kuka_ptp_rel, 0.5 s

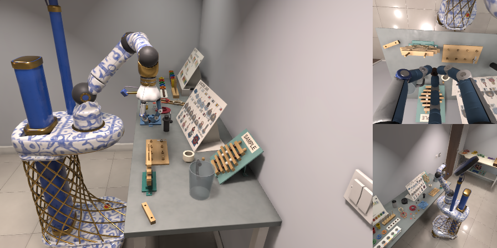R joints 162 -44 87 99 44 86 -143, 369 -280 267, -1 0 -100, 46 89 0, 12, tips 0 -15 146, 11 7 145, -12 7 145. Torso joints 573. Base. Camera 375 -1176 701, 15 88 -45, 99 -14 5

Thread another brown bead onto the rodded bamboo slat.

PTP_REL {A1 -14.58, A2 19.03, A3 -3.56, A4 -5.76, A5 -17.60, A6 1.19, A7 13.40}
GRIP(0.0)
SET_torso({t1 0.9})
